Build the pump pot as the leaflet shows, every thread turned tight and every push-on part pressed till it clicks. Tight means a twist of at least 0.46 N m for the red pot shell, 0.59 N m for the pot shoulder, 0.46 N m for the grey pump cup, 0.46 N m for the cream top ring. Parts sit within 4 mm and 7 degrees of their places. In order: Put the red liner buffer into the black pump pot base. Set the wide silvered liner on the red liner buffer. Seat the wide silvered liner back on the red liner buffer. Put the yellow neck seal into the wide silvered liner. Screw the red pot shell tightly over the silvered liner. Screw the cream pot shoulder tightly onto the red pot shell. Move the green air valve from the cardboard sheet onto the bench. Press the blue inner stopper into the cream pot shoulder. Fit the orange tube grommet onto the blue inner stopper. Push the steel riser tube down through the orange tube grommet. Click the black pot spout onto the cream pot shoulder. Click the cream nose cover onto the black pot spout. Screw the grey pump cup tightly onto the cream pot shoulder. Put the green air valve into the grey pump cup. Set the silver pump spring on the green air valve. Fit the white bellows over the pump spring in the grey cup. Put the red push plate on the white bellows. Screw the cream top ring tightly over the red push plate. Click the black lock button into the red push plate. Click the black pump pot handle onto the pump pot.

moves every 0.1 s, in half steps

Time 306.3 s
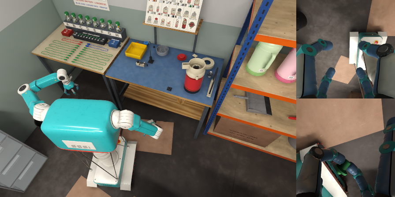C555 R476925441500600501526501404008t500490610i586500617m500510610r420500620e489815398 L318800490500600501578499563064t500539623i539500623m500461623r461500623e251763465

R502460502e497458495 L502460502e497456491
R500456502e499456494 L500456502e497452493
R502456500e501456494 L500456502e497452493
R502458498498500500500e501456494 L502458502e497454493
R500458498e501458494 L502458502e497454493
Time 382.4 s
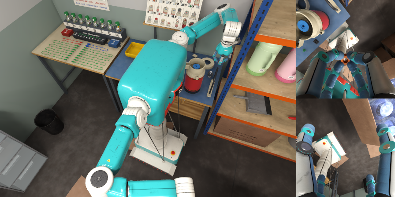C555 R515731280500600500402500517126t500428623i572500623m500573623r427500623e444670289 L588693448501600501594500467012t500512623i513500623m500486623r487500623e602664519

Li492501496m501508497r508501497
Li492501496r508501496
Li492501496m501508496r508501496
Li492501496m501508496r508501496
Li492501496m501508496r508501496
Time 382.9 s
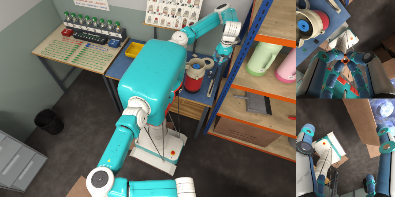C555 R516731280501600500401500517126t500428623i572500623m500573623r427500623e445670289 L588693448501600501595500467012t500512623i513500623m500487623r487500623e602664520

R504500503 L501502504500500500500i492501496m501507496r508501496 B500500500
Li492501496m501507496r508501496 B500500503
Li492501496r508501496 B500500509
Li492501496m501507497r508501496 B500500518
Li492501496m501507497r507501496 B499500527
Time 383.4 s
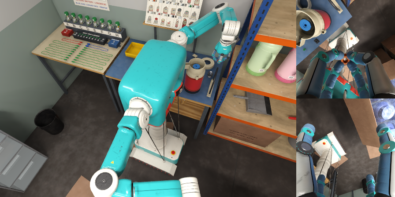C555 R520731280500600500401500514126t500428623i572500623m500573623r427500623e448670288 L587693451501600501596499471012t500512623i513500623m500486623r487500623e599664522

R503500505 Li492501496m501507497r507501496 B499501534
R505500505 Lt500494497i492501496m501507497r507501496 B499502540
L503504505i492501496m501507497r508501497 B499503548
R505502505 Li492501496r508501497 B499504556
L501502506i492501496m501508497r508501497 B499505561
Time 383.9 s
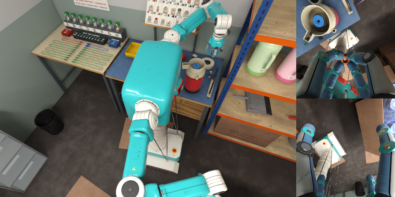C555 R544731286500600501400500497126t500428623i572500623m500573623r427500623e470671281 L580693466501600501599499487012t500512623i513500623m500486623r487500623e582664537

Li492501496m501508497r508501496 B499506566
Li492501496r508501496 B499508571
R505502505 Li492501496m501508496r508501496 B499509576
L501504506i492501496m501508496r508501496 B499511580
R503500507 Li492501496m501508496r508501496 B499513582
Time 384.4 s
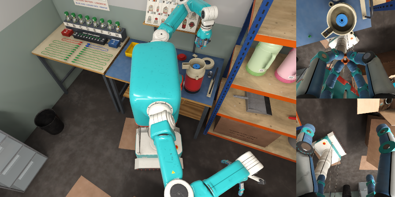C555 R579731302500600501405500470126t500428623i572500623m500573623r427500623e508671278 L566693485500600501599499514012t500512623i513500623m500486623r487500623e550664554

Li492501496m501507496r508501496 B499515583
Li492501496r508501496 B499517586
Li492501496r508501496 B501519589
Li492501496m501507497r508501496 B501521588
Li492501496m501507497r508501496 B501522581
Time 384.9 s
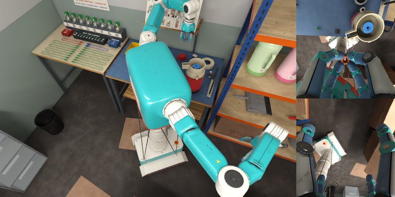C555 R613731333500600500418500443126t500428623i572500623m500573623r427500623e552671287 L544693503500600501590500544012t500512623i513500623m500486623r487500623e508664563

Li492501496m501507497r508501496 B501524577
Li492501496m501508497r508501496 B501526570
Li492501496m501508497r508501496 B501529562
Li492501496m501508497r508501496 B500530561
R497502504 Li492501496m501508496r508501496 B500532554
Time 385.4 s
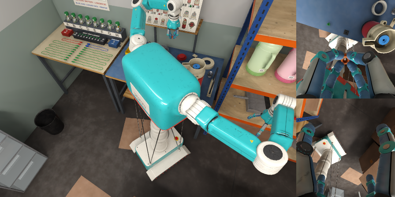C555 R635731366500600500436500423126t500428623i572500623m500573623r427500623e590671307 L524693512500600501575499566012t500512623i513500623m500486623r487500623e471664560

Li492501496m501508496r508501496 B500534548
Li492501496m501508496r508501496 B499535544
Li492501496m501507496r508501496 B499536537
Li492502496m501507496r508502496 B498538534
Li492502496r508502496 B498539523
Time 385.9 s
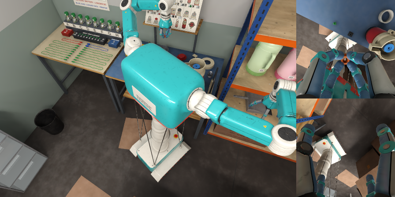C555 R643731386500600500448500415126t500428623i572500623m500573623r427500623e608671323 L513693515499600501565500576012t500512623i513500623m500486623r487500623e451664554

L498502502i492501496m501507497r508502496 B498540519
R494500501 Li492502496m501507497r508502496 B498540512
Li492502496m501507497r508502496
Li492501496m501508497r508501496
Li492501496m501508497r508501496
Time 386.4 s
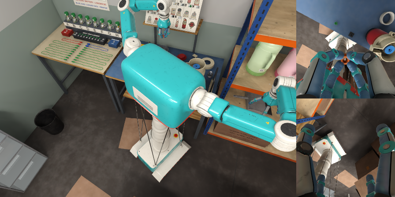C555 R644731390500600501450500413126t500428623i572500623m500573623r427500623e612671327 L510693515499600501563499578012t500512623i513500623m500486623r487500623e448664553

R497500504 Li492501496m501508497r508501496
Li492502496m501508496r508502496
L497502504i492502496m501508496r508502496
Li492502496m501508496r508502496
Li492502496m501507496r508502496
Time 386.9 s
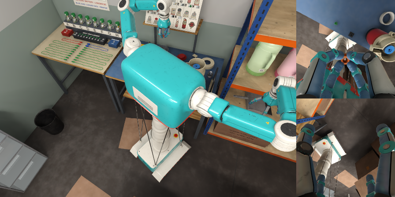C555 R644731390500600501450500413126t500428623i572500623m500573623r427500623e612670327 L510693515499600501563499578012t500512623i513500623m500486623r487500623e448664553

Li492502496m501507496r508502496
Li492502497m501507497r508502496
R497504504 L496506501500500500500i492502496m501507497r508502496 B500500500
R497514504e493504495 L496516501i492502496m501507497r508502496e542512504
R499530504e493520495 L499532504i492502496m501508497r507502496e544530504
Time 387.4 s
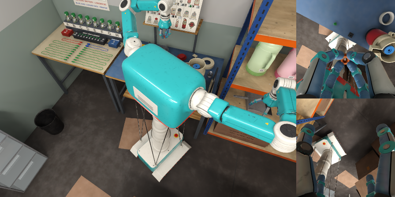C555 R645734390500600501450500414126t500428624i572500623m500573623r427500623e611671326 L512695516499600502563499577012t500512623i513500623m500486623r487500623e450665554

R498542510e500544498 L491544504i492502496m501508497r508502496e538540503
R494548509e502550500 L487550502i492502496m501508497r508502496e536544504
R495550503e496542497 L494550501i492502496m501508496r508502496e540544505
R498548502e493532495 L500548502i492502496m501508496r508502496e544542504
R497546504e493528495 L499548504i492502496m501508496r508502496e544542504
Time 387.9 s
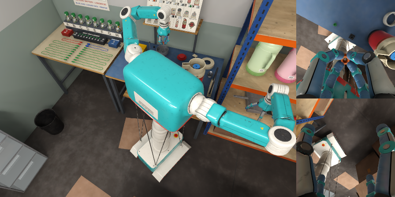C555 R645747391500600501450500413126t500428624i572500623m500573623r427500623e612684327 L510708516499600502563499578012t500512623i513500623m500486623r487500623e449679554

R495538503e493526495 L497542504i492502496m501507496r508502496e542538504
R496538501e493526495 L496540501i492502496m501507496r508502496e542536504
R496538499e492524497 L498538500i492502496m501507496r508502496e544534504
R497540504e494526497 L499542504i492502496m501507497r508502496e542536504
R497538506e494528497 L497540504i492502496m501507497r508502496e540536503
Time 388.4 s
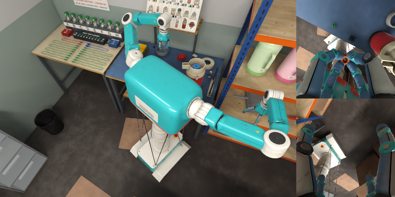C555 R644757390500600501450500413126t500428624i572500623m500573623r427500623e612692327 L510719516499600501563499578012t500512623i513500623m500486623r487500623e450690554

R497532506e492524499 L495536503i492502496m501507497r508502496e540534503
R497522504e492516499 L496524501i492502497m501508497r507502497e542526502
Li492502497m501508497r507502497
Li492502497m501508497r507502497
Li492502496m501508497r508502497
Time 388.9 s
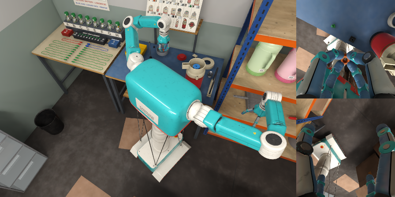C555 R644761390500600501450501413126t500428624i572500623m500573623r427500623e611697327 L510722515499600502563499578012t500512623i513500623m500486623r487500623e451697554

Li492502496m501508496r508502496
Li492502496m501508496r508502496
L502504500i492502496m501508496r508502496
L522506492500504500500i492502496m501507496r508502496e559478499
L546510482500510500500i492502496m501507496r508502496e580464494
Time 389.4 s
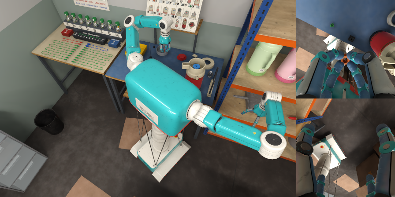C555 R644761390500600501450501413126t500428624i572500623m500573623r427500623e611697327 L514723514499600502564499576012t500512623i513500623m500486623r487500623e453695554

L570514470498520500500i492502496m501507497r508502496e604460488
R497502504 L588516463498530498500i492502496m501507497r507502496e625468482
L598520463498532498500i492502496m501507497r507502496e638488476
L604524464498530498500i492502496m501508497r507502497
L606530466498526498500i492502496m501508497r507502497
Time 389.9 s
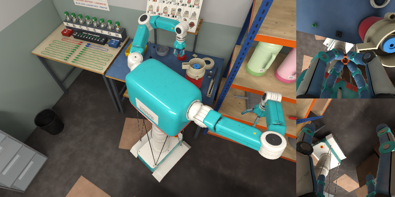C555 R644761390500600501450500413126t500428624i572500623m500573623r427500623e611697327 L540728504499600501582500557012t500512623i513500623m500486623r487500623e479692551

L605532470500522498500i492502496m501508497r507502497
L603532472500518498500i492502496m501508496r508502496
L598534473498516498500i492502496m501508496r508502496
L586536477498514498500i492502496m501508496r508502496
L564538483500512498500i492502496m501507496r508502496
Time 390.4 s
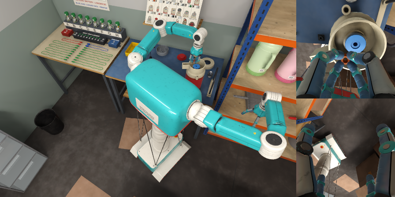C555 R644761390500600501450500413126t500428624i572500623m500573623r427500623e611697327 L567737496499600500590501543012t500512623i513500623m500487623r487500623e503697540

L534538492500508498500i492502496m501507496r508502496
L511536498498504498500i492502496m501507496r508502496
L500522500498502498500i492502496m501507497r507502497
Li492502496m501507497r507502497
L496502501i492502496m501507497r507502497
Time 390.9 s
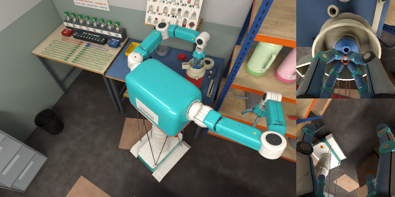C555 R644761390500600501450500413126t500428624i572500623m500573623r427500623e611697327 L570743495500600500592500540012t500512623i513500623m500486623r487500623e507700538

Li492502496m501507497r508502497
Li492502496m501507497r508502497
Li492502496m501507497r508502496
L494500499i492502496m501508497r508502496
L492500499i492502496m501508497r508502496
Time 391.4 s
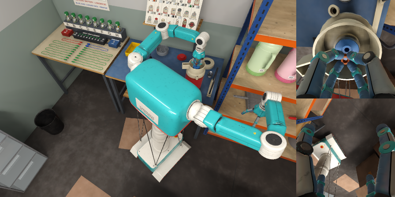C555 R644761390500600501450500413126t500428624i572500623m500573623r427500623e611697327 L570742495500600500592500540012t500512623i513500623m500486623r487500623e507700538

Li492502496m501508496r507502496
L496500501i492502496m501508496r507502496
Li492502496m501508496r507502496
Li492502496m501507497r507502497
Li492502496m501507497r507502497
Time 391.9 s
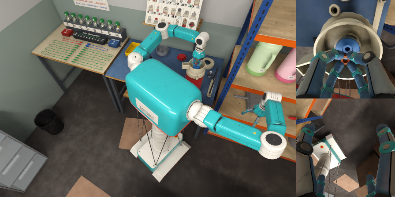C555 R644761390500600501450500413126t500428624i572500623m500573623r427500623e611697327 L570742495500600500592500540012t500512623i513500623m500486623r487500623e507700538

L500506502i492502496m501507497r507502497
L501510504i492502496m501507496r508502496
L501512504i492502496m501507496r508502496
L501510504i492502496m501507496r508502496
L501510504i492502496m501507497r508502497
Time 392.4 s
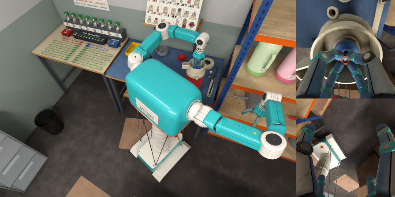C555 R644761390500600501450500413126t500428624i572500623m500573623r427500623e611697327 L571744496500600500592500540012t500512623i513500623m500486622r487500623e507701538

L502510502i492502496m501507497r508502497
L500510502i492502496m501507497r508502497
L498510502i492502496m501507497r508502496
L496510501i492502496m501507497r508502496
L496508501i492502496m501507497r508502496
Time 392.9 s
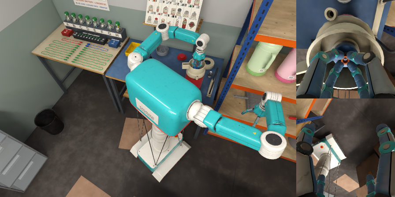C555 R644761390500600501450500413126t500428624i572500623m500573623r427500623e611697327 L571747496500600500592500540012t500512623i513500623m500486623r487500623e508703538

L496508501i492502496m501508497r507502496
L496508499i492502496m501508497r507502496
R497500504 L496502501i492502496m501508496r507502496
Li492502496m501508496r507502496
Li492502496m501508496r507502496
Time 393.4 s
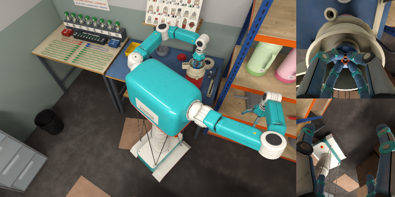C555 R644761390500600501450500413126t500428624i572500623m500573623r427500623e611697327 L571747496500600500592500540012t500512623i513500623m500486623r487500622e507703538

Li492502496m501507497r507502497
Li492502496m501507497r507502497
Li492502496m501507497r507502497
Li492502496m501507497r507502497
L496502499t500497499i496501499m500503499r504501499
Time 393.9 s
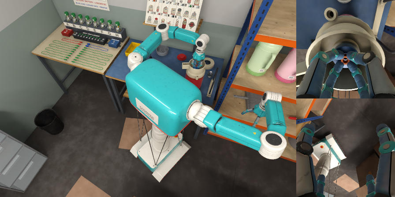C555 R644761390500600501450500413126t500428624i572500623m500573623r427500623e611697327 L571747496500600500592500540012t500512623i513500623m500486623r487500623e507703538

Lt500501500i501500500m500499500r499500500
Lt500502500i502500500m500498500r498500500
Lt500503500i503500500m500498500r497500500
L498502502t500504500i504500500m500497500r497500500
Lt500507500i506500500m500494500r495500500
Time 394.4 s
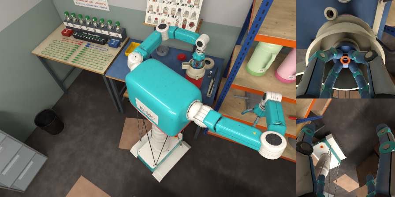C555 R644761390500600501450500413126t500428624i572500623m500573623r427500623e611697327 L571747496500600500592500540019t500516623i517500623m500483623r483500623e508703538

Lt500507500i506500500m500494500r495500500
Lt500507500i504500500m500496500
hold
hold
hold
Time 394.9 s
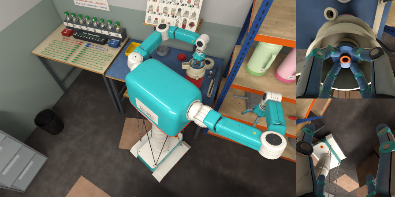C555 R644761390500600501450500413126t500428624i572500623m500573623r427500623e611697327 L571747496500600500592500540031t500523623i521500623m500479623r479500623e508703538

Lt500497499i495500498m500506498r505500498
Lt500493498i490500496m500511496r510500496
Lt500491497i488500495m500512495r512500495
Lt500501502i502500502m500498502r498500502
Lt500500502i506500503m500494503r493500503
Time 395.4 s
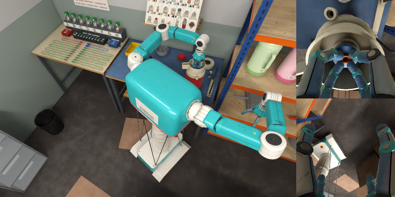C555 R644761390500600501450500413126t500428624i572500623m500573623r427500623e611697327 L571747496500600500592500540020t500518622i515500621m500485621r486500621e508703538

Lt500499502r493500503
R497500504 Lt500496500
Lt500498499i496500499m500505499r504500499
Lt500495497i490500496m500511496r511500496
Lt500493496i486500494m500515493r515500494
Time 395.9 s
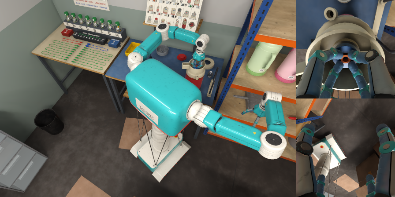C555 R644761390500600501450500413126t500428624i572500623m500573623r427500623e611697327 L571747496500600500592500540014t500514621i513500621m500487622r486500621e508703538

Lt500494497m500511495r511500495
L496500501t500499500i498500499m500503499r502500499
L496482501t500503501i499500500m500501500r501500500
L498460502i501500500m500499500r499500500
L488452510500492500500t500504501i503500501m500497501r497500501
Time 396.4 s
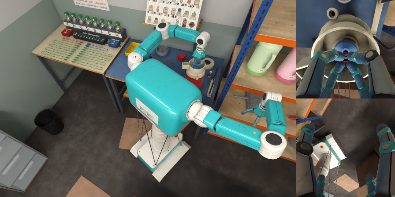C555 R644761390500600501450500413126t500428624i572500623m500573623r427500623e611697327 L571742496500600500591500541011t500513621i512500620m500489621r488500620e507701538

L474460522500484500500t500504501i504500501m500495501r496500501
L453472544500478500500t500505501i506500501m500492501r493500501
L434482563500472500500t500505502i507500502m500493502r493500502
L421490577500470500500t500505502m500494502
L414494582500470500500i504500501r496500501
